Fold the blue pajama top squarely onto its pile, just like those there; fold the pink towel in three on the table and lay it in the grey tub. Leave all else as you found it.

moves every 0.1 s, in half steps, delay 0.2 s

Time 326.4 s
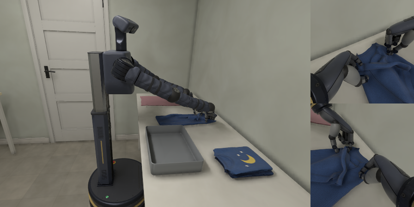C520 R610642550492596527567485573000t512543624i517549625m506545563r490543556l478542551e531572492 L601642582504591459400502495020t516478624i515430626m506456573r490460565l479461559e503581631

L500502517r500500501
L499502516
L499502512
L501502506
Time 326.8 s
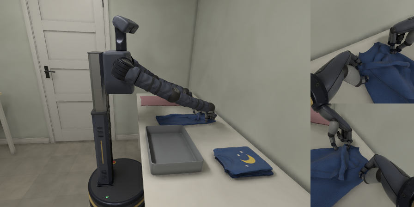C520 R610642550492596527567485573000t512543624i517549625m506545563r490543556l478542551e531572492 L601642585504591459400502495020t516478624i515430626m506456573r490460565l479461559e502580633

hold
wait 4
L503504500
hold
hold
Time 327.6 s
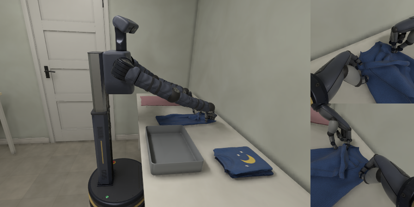C520 R610642550492596527567485573000t512543624i517549625m506545563r490543556l478542551e531572492 L601642586504591459400502495020t516478624i515430626m506456573r490460565l479461559e502580633

R501504498 L502500501
R501488498t506525488i505475486m500500501r500500501l500500501 L502484501
R501470498t504505497i501494496m500499505r500499502l501498503 L502466501t499501500i499499500
R500456497t503483501i498516501m500501508r500498506l501498504e511484446 L500454500i500498500m500500501
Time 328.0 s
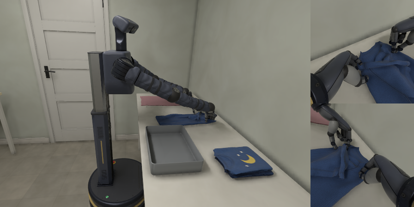C520 R610641550492596527567486573000t512543624i517549625m506545563r490543556l478542551e531573490 L601641586504591459400502495020t515478624i515430626m506456573r490460565l479461559e502580634

R497450498t503481501i498520501m500499509r500498508l501498507e512476452 L498452499i500497500e502476518
R494456498500502500500t501481501i498520501r500499507 L498456499501500498500
R493464500500504500500m500499504 L496466499503502500500
R488470496499504502500t500496500r500500502l500500502 L487470498503502500500
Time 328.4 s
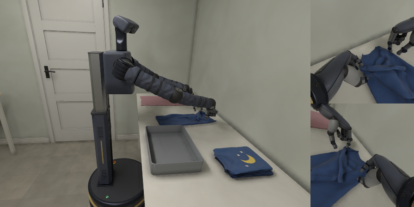C520 R610632549492596526568486572016t515525625i515568626m507544573r490540564l479539558e533569480 L601631586504591460400502495022t515479624i515428626m506456574r490460565l479461559e502576637

R479468492499506502500 L476470496504504498500
R465466488499506502500 L463470494505504496500
R453468484500506503500 L452470488507504497500
R442470479500506503500 L441470486506504499500
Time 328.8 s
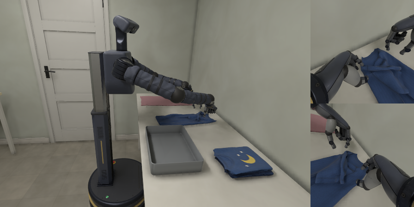C520 R605625548492596526571487569022t515521625i515572626m507544574r490540566l478539560e533564468 L596625586505593463400504497022t515479624i515427626m506456574r490460565l479461559e499574642

R434474476499508502500 L433472485504504498500
R427474476499508502500e486462426 L425476485504506498500
R420476476499506504500e480466430 L419480483506506499500
R418478474499506504500 L417480483506504499500
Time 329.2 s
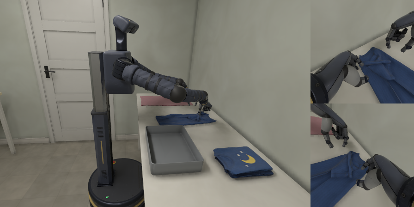C520 R592620543493596526575488566022t515521625i515572626m507544574r490540566l478539560e531557452 L582619583506594466400506500022t515479624i515427626m506456574r490460565l479461559e492574650

R418482474498508503500 L418484482506504499500
R420488476498508503500 L421488481507506497500e467494526
R423492478500508503500 L423492481507506497500e470496523
R429494480500506503500 L428496481e474500516
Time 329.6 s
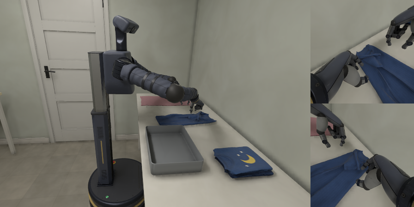C520 R574616538493597525578490561022t515521625i515572626m507544574r490540566l478539560e525555439 L565616579507595470400508504022t515479624i515427626m506456574r490460565l479461559e484574656

R434500483499506502500 L435500481503502500500
R437502485499508502500 L439502482503502500500
R438504488500508500500 L439504482
R439506489500508500500 L442506482503500500500
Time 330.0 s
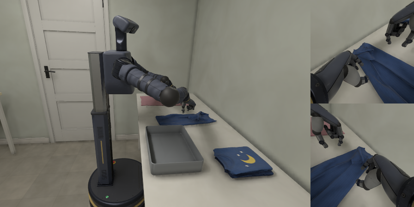C520 R560615534494597525582490557022t515521625i515572626m507544574r490540566l478539560e518558432 L550615575508596473401509506022t515479624i515427626m506456574r490460565l479461559e479574659

R442508492500506500500 L444508483
R444510493500506500500 L447510482
R446512494500506500500 L450510484
R449512496500506500500e484514489 L453512484501500498500
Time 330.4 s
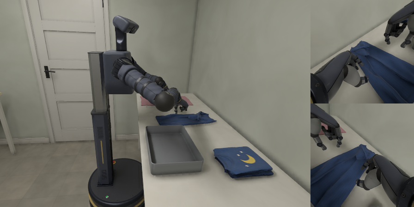C520 R547617532496597526585490552022t515521625i515572626m507544574r490540566l478539560e513562428 L538617572508596474401510506022t515479624i515427626m506456574r490460565l479461559e474578659

R452510496500506500500 L454512485
R453512497500506500500 L459512486
R461512497500504500500 L465512488502500501500e493510495
R477508498500502500500 L480508491
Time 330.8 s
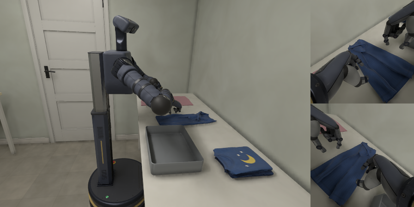C520 R537619531497596526587489548022t515521625i515572626m507544574r490540566l478539560e509566426 L529619569509596474401511506022t515479624i515427626m506456574r490460565l479461559e470581659

hold
hold
hold
hold
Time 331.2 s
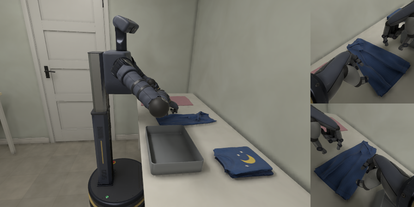C520 R534620531498596526587489547022t515521625i515572626m507544574r490540566l478539560e508567426 L526620568509596475401510506022t515479624i515427626m506456574r490460565l479461559e470582658

hold
L497498500
hold
hold
hold
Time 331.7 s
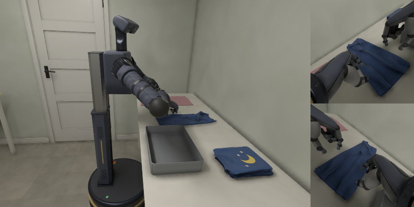C520 R534620531497596526587489547022t515521625i515572626m507544574r490540566l478539560e508567426 L526620568509596475401510506022t515479624i515427626m506456574r490460565l479461559e470582658

R488506496 L486506495t500499500i500501500
R475514494 L474514492
R465520490 L464518489
R465524490 L462522488
R466528493 L463526486
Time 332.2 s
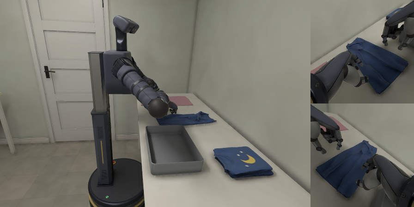C520 R530622530497596526587489548022t515521625i515572626m507544574r490540566l478539560e505569424 L522622567509596475401510506021t515478624i515428626m506456574r490460565l479461559e468584658

R467530494500498500500 L466530489
R470534494 L470534491500498500500
R475536494 L473536493
R479538495499498502500e490510500 L477536494e487512494
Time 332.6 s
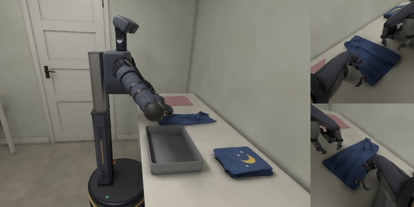C520 R523628528497596526587489548022t515521625i515572626m507544574r490540566l478539560e501573423 L515628564509596475401510506021t515478624i515428626m506456574r490460565l479461559e463588656

R485536497e494508501 L483538496
R491536499e492512501 L490538498
R493538500e491516503 L494536498
R493536500 L496534499
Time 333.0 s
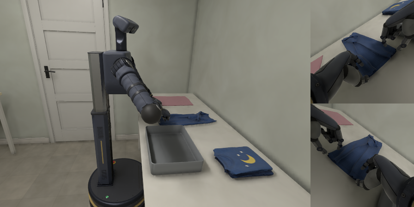C520 R519636528497597526587490549022t515521625i515572626m507544574r490540566l478539560e499575423 L510636563509596475401510505021t515478624i515428626m506456574r490460565l479461559e460590655

R496528499 L496530499
R498518499 L497518500
hold
R501506498 Lt500501501
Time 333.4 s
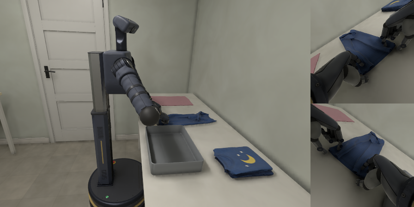C520 R518642528496597526587490549022t515521624i515572626m507544574r490540566l478539560e497578424 L509642563509596475401511505020t515477624i515428626m506456574r490460565l479461559e458591654

hold
Rt500504500i500496500 L502504501502500501500t500499501i500504500
R504506501t500506500i500494500 L503506500500500503500t500496500i500505500
R506506502499500502500i500494500 L504506501500498503500t500495500i500506500
R508506503498500503500t500505500i500493500 L509506501500498503500t500495500i500506500
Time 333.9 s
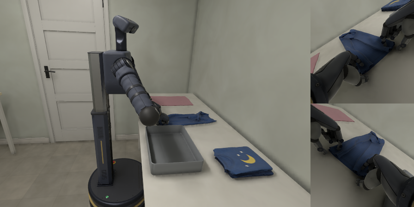C520 R518642527496597526587490549020t515522624i515571626m507544574r490540566l478539560e498578424 L509642563508597475401510505019t515476625i515430626m506456574r490460565l479461559e458591654

R508506503498502503500t500505500i501493500 L509506501501500506500t500495500i500506500
R508506503498502503500i501493500 L509506501t499495500i500506500
R506506502499500504500t500505500i501493500 L507506500500500503500t499495500i500507500
R504506501t499505500i500493500 L506506502500500503500t499495500i500507500
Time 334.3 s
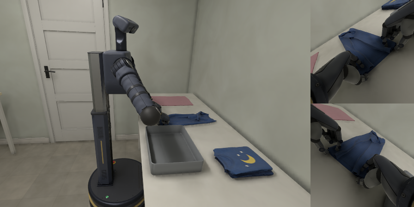C520 R519642528494597525587493549010t516528625i515564626m507544574r490540566l478539560e499578425 L510642563505597475400507505011t516472625i516436626m506456574r490460565l479461559e460591654

R503506502499500502500t499505500i500492500 L504506501t500494500i501507500
R503506502t499505500i501491499 L504506501t500494499i501508499
Rt500506500i502491498 L504506501t500494500i501508499
R502506501t500506500i501491498 L504506501t500494499i501508498
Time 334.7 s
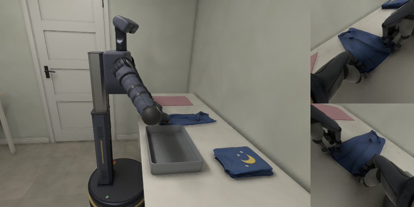C520 R520642529494597525587493549002t515534625i516557627m507544574r490540566l478539560e500578426 L512642563505597475400506505002t515466625i516443627m506456574r490460565l479461559e461591654

R504506501t500507499i500497499 L503506502i500502499
R504506501t500508499 L504506501t499493499
R506506502t501514496i502489496m500500499r500500499l501500499 L504506501t500493498i501507498
Rt502525490i504477490m500500497r500500497l501500497 Lt501483493i503518493m500500498r500500498l500500498
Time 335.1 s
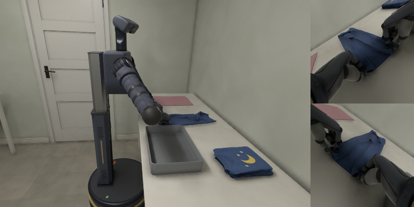C520 R521642529493597525587494549000t515536626i517552626m507544574r490540566l478539560e501578426 L513642563505597475400506505000t516463625i516446626m506456574r490460565l479461559e461591653

Rt504535483i507467482 Lt503472487i506529486m500500497r500500497
Rt504536483i507467481m500500497r500500497l501500497 Lt503467484i506532483m500500497l501500497
Rm500500497r500500497l501501497 Lm500500497r500500497
Rm500500497 Lm500500497r500500497l501499498
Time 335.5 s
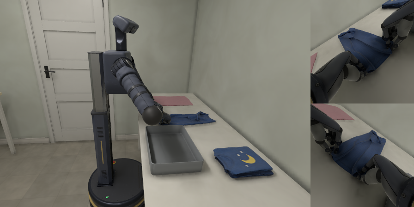C520 R521642529493597524587494549000t515537625i517551625m507544572r490540563l479539557e501578427 L513642563504597475400506505000t516463625i518449626m506456572r490460563l479461557e461591653

Rm500500497r500500497l500500498 Lm500500497l500500498
Rm500500497l500500498 Lm500500497r500500497l500500498
Rm500500497r500501497l500500498 Lm500500497l500500498
Rm500500497l500501498 Lm500500497r500499497l500499498
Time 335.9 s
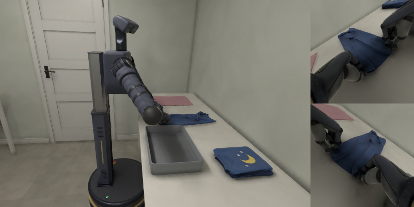C520 R521642530493597525587494549000t515538625i517551626m507544567r490540560l479539554e501578427 L513642563504597475400506505000t515463625i517450625m506456568r490460560l479460554e461591653

Rm500500497r500501498 Lm500500497l500499498
Rm500501498r500501498l500501499
Rm500501498l500501499 Lm500499498r499499499l500499499
Rr500501499l500501499 Ll500499499
Rr499501499 Lr499499499
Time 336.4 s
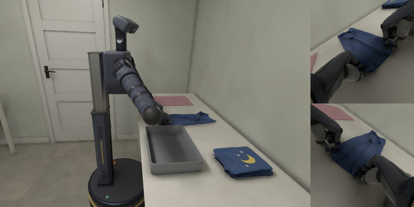C520 R521642529493597525587494549000t515538625i517551626m507545563r490542556l478541551e501578427 L513642563504597475400506505000t515463625i517450625m506455563r490459557l478459552e462591653

Lr500498499
hold
Rr500501500
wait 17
R503502500 L502502504
R504492501 L506492502
R508478503 L510478502
R512466504t503532486i506470484 L515466503
R515460503t502524491i504477490r500500499 L517462504
